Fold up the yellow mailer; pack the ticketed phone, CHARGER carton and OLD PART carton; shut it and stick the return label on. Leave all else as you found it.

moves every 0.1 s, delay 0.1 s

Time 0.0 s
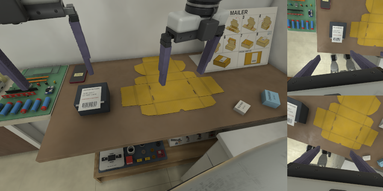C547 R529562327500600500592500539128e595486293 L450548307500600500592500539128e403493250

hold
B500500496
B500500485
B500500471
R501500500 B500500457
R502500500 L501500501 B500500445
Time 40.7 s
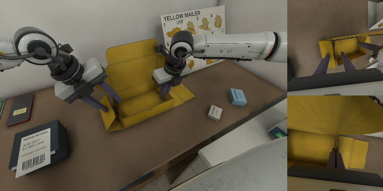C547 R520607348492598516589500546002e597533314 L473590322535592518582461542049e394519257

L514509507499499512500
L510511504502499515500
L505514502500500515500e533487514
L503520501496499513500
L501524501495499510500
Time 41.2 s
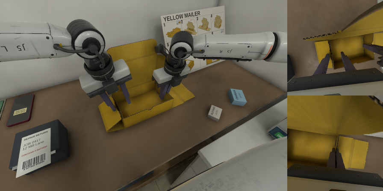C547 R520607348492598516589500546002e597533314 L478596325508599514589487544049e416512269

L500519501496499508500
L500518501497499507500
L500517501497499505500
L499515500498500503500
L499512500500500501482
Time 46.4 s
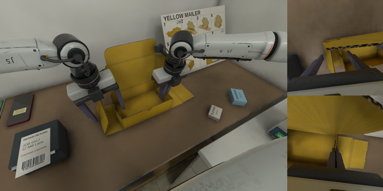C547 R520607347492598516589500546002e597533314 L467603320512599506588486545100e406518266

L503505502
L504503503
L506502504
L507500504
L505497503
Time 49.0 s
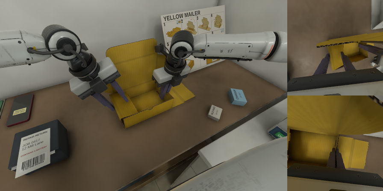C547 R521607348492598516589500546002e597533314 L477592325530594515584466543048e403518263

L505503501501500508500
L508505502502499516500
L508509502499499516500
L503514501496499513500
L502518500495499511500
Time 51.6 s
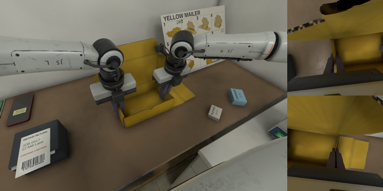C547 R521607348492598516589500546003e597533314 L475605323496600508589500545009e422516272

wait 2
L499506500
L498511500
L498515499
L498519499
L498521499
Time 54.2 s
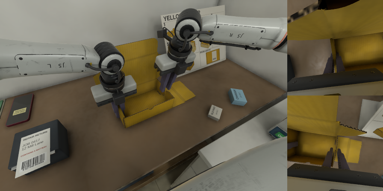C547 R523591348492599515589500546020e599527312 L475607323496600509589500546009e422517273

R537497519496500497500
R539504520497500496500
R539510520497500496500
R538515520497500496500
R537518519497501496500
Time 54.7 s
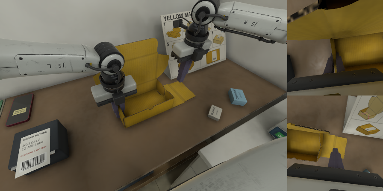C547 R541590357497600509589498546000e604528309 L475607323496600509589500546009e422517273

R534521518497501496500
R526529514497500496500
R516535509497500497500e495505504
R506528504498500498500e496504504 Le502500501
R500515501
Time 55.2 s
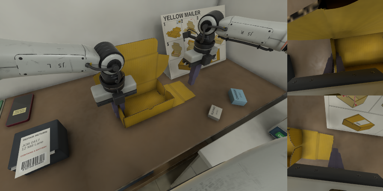C547 R556604365504600502589496546000e604531309 L475607323496600509589500546009e422517273

R497507499
R495502498
R494500498
R495499498
R497496499
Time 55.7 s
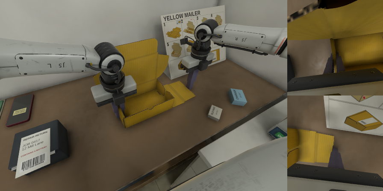C547 R555608365505600502589495546000e603533309 L475607323496600509589500546009e422517273

R498492499
R496488499
R495485498
R493484497 L499504499
R491483495
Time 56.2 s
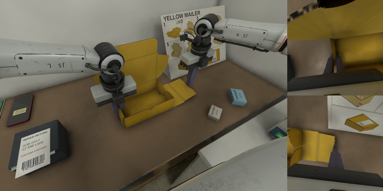C547 R554603364505600503589494545000e603532309 L475607323496600509589500546009e422517272

R487483494
R484485492
R480490491497499506500
R478496489494500511500
R475502487494500512500
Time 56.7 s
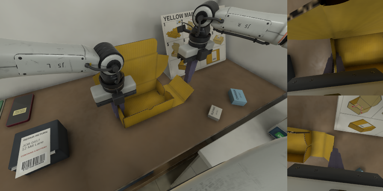C547 R547594361500600500589500545000e602530310 L475607323496600509589500546009e422517273

R474507486494500511500
R473509487494500510500
R474512487495500509500
R477515489e497502502
R482517491
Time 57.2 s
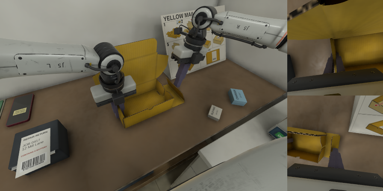C547 R533598354482598491587520544000e602532311 L475607323496600509589500546009e422517272

R486517493500499499500
R491517495501499498500
R495511498501500498500
R499501500
R501481501500500499500
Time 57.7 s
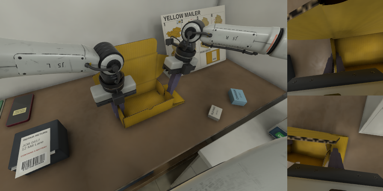C547 R528605351485599492588517545000e599533312 L475607323496600509589500546009e422517272

R501462501501500499540
R500453501501500498540
R500455500500500498540
R500472500500500499540
R500491501500500499540
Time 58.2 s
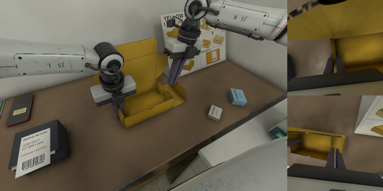C547 R528586351487599494588514545017e598527313 L475607323496600509589500546009e422517273

R500500501500500500540
R500501501500500500540
R500501500500500500522
hold
R501502501
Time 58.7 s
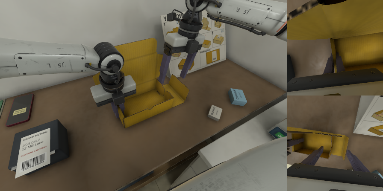C547 R528584351488599494588514545100e598527313 L475607323496600509589500546009e422517272

R506506504
R510512506
R506525504
R499537500e501507500
R495542498
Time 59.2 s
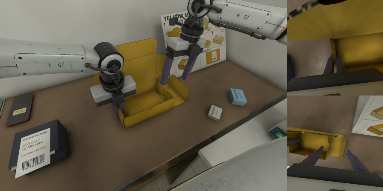C547 R531590353488599494588514545100e599529312 L475607323496600509589500546009e422517272

R495539498
R496527498
R496514498
R496505498
R496502498
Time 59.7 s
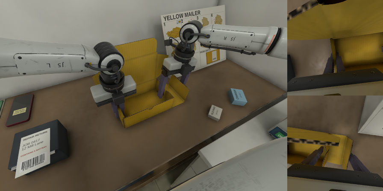C547 R528606351488599494588514545100e598533313 L475607323496600509589500546009e422516272

R495501498
R495500498
R496496498
R497491498
R495486498
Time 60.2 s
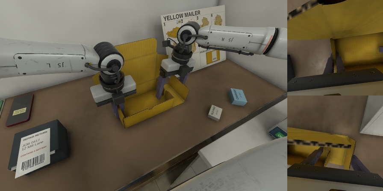C547 R527605350488599494588513545101e597532313 L475607323496600509589500546009e422516272

R494483498
R492480497498499503500
R490477495496499507500
R488476494494500511500
R486476493493500514487
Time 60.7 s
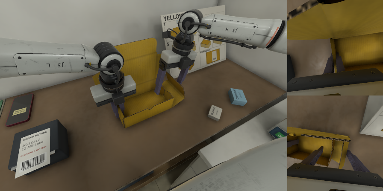C547 R524595349483598491587520545100e598531313 L475607323496600509589500546009e422516272

R483480492492500516500
R482484492491500516474
R485490493491500517500
R491495496492500516487
R498499499495500510500
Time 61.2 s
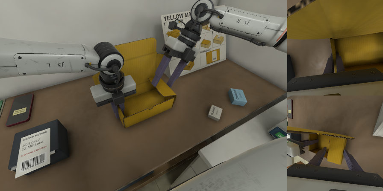C547 R516587345458588478578547540074e601533311 L475607323496600509589500546009e422516272

R501502501498500504486
R503505502
R503506501500500499500
R503508502503500494500
R504509502505500489500e495492503
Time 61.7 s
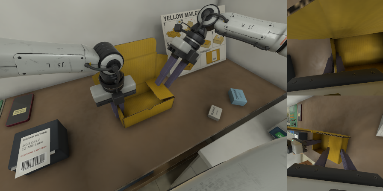C547 R518588346452584475575554538048e603535310 L475607323496600509589500546009e422516272

R502506502504500492500
hold
hold
hold
R500504500501500499500
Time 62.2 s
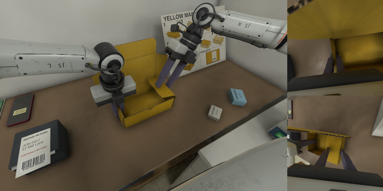C547 R518589346459589479579546541048e602533311 L475607323495600508589500546009e422517273

R501507500505500494500
R501510500509500490500
R498512499512500488500
R495514498512500488500
R495518498510500489500
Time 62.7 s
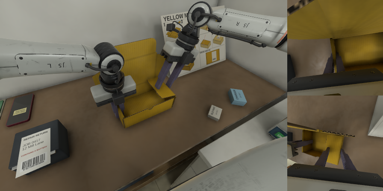C547 R518590346473596493585527545047e599530312 L475607324496600509589500546009e422517273

R498524500508500489500
R500527501506500490500
R500519501505501492500
R500518500504501493500
R500518500503500494500
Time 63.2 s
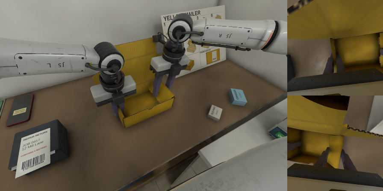C547 R517601346492600505589505546048e592531316 L475607323495600508589500546009e422517273

R500514501502500497500
R501510501501500499482
hold
R501500501500500500490e502496499
R503498502500500500490
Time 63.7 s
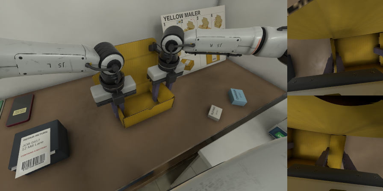C547 R518606345496600508589500546044e591531317 L475607323495600508589500546009e422516273

R502498502500500501474
R504498503
R507499504
R507500504
R506500504
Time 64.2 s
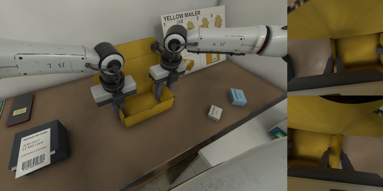C547 R520605346496600508589500546039e593531316 L475607323496600509589499546009e422517272

R504499503
R501498501
hold
R500499501499500501497
hold
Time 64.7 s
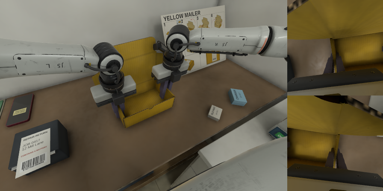C547 R522606348497600508589499546009e594531315 L475607323497600509589499546009e422517272

hold
hold
hold
hold
hold
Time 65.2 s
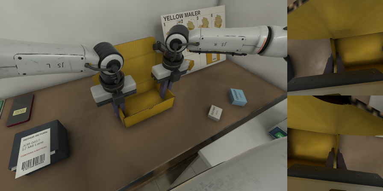C547 R522606348497600508589498546009e593531316 L475607323497600509589499546009e422517272

hold
hold
R500503500499500502500
R500507500
R501510500
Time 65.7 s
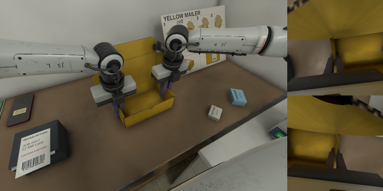C547 R522606348497600509589498546009e593531316 L475607323497600509589499546009e422517272

R501512500
R501514500
R501517500
hold
hold
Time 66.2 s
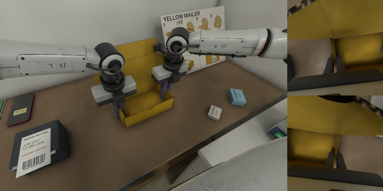C547 R522608349496600509589500546009e594532316 L475607324496600509589500546009e423517273

R501513499
R501509499
R500505499
R500503499
R500502499
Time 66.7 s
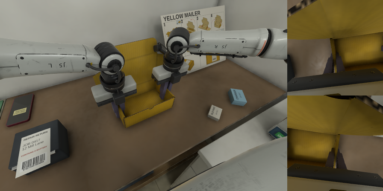C547 R522607348496600509589500546009e594532315 L475607324496600509589500546009e423517273

hold
hold
R500502499499500500507
hold
hold
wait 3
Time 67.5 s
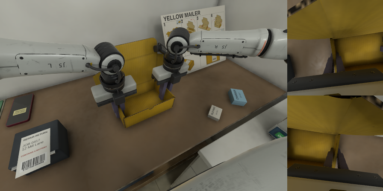C547 R522608348496600508589500546016e594532315 L475607323496600509589500546009e423517273

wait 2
R500499500
R499494499
R498490500
R499490500
R500493501500500499492
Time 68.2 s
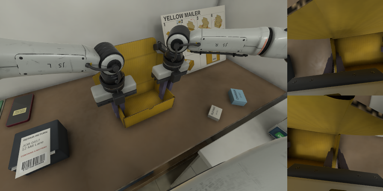C547 R521605347496600508589500546016e594531315 L475607323496600509589499546009e422517272

R501497501
R502499502500500500500
hold
R501503501
R501507501
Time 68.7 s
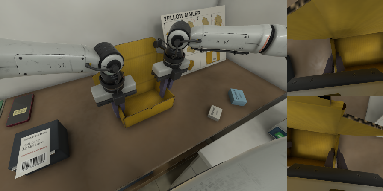C547 R522604348496600508589500546010e594531315 L475607323496600509589499546009e422517272

R501509501
R501511501500500500497
R501514500
R501519500
R501522500
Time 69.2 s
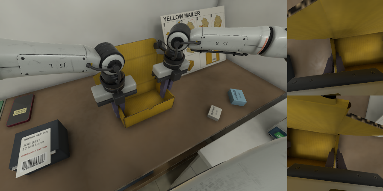C547 R522605348496600508589500546009e594532316 L475607324496600509589500546009e423517273

R501525500
R501525500
hold
R501518499
R501513499
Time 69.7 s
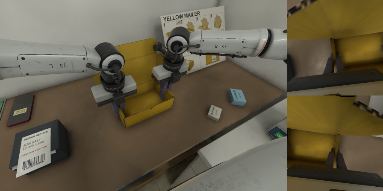C547 R521607349495599509589500546009e594533316 L475607324496600509589500546009e423517273

R501509499
R500506498
R500505498
hold
hold
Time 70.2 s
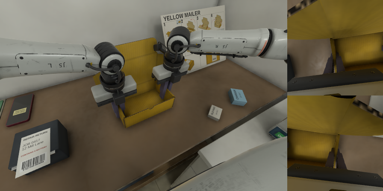C547 R522607348495599509589500546008e594532315 L475607323496600509589500546009e423517273

R500500501500500500500
hold
hold
R500501500
R500500500
hold
hold
hold
R500500501500500500507
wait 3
R500501500
hold
R500500500
R499498498499500500500
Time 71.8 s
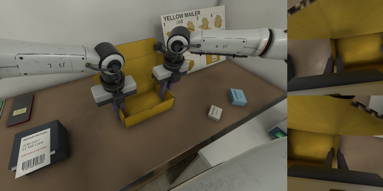C547 R522607348495599509589500546016e594532315 L475607323496600509589500546009e422517273

R499495497498500499500
R499493498
R500493500500500500492
R501496501
R502499502
